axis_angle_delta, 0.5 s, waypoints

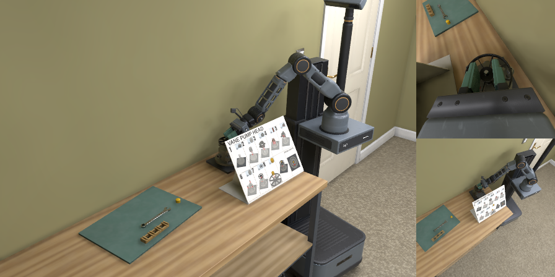R -152 -567 156, -11 -88 -46, -99 12 0, 27. Base. Camera 1415 -1763 1097, -74 51 -43, 57 82 -2

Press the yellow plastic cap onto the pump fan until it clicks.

position: 0.2 0.1 1.0; rotation: 0.76 -0.64 -0.01 0.7; gripper: 3.8
base: 0.0 0.0 0.0
